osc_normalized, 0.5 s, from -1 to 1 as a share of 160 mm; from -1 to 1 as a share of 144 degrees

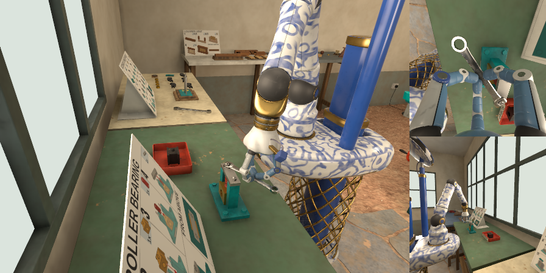R 361 302 104, 8 4 -100, 88 -48 5, 7, tips 0 -8 133, 17 9 133, -6 3 133. Base. Camera 624 802 508, -21 -86 -46, -97 22 2

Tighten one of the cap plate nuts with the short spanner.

[-0.051, 0.030, -0.005, 0.000, -0.001, 0.005, 1.00, 0.000, 0.000, 0.000, 0.000, 0.000, 0.000, 0.000, 0.000, 0.000, 0.000, 0.000, 0.000]
